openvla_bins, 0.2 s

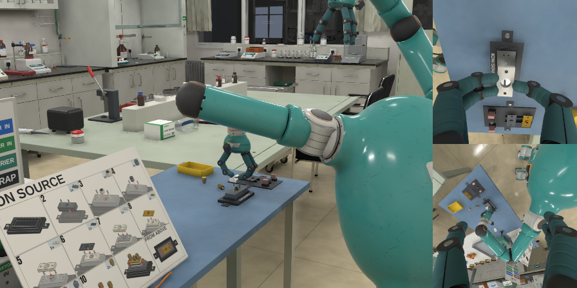R 343 -314 1484, -22 97 12, 48 22 -85, 126, tips 0 -75 146, 12 74 147, -12 74 147. L 66 110 1607, 1 97 23, -86 -11 49, 20, tips 0 20 129, 12 -17 131, -12 -17 130. Base. Camera 567, -1 -97 -24

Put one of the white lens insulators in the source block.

128 128 128 128 128 128 255 128 128 128 128 128 128 128 128 128 128 133 129 126 128 128 10 128 128 128 128 128 128 128 128 128 128 128 128
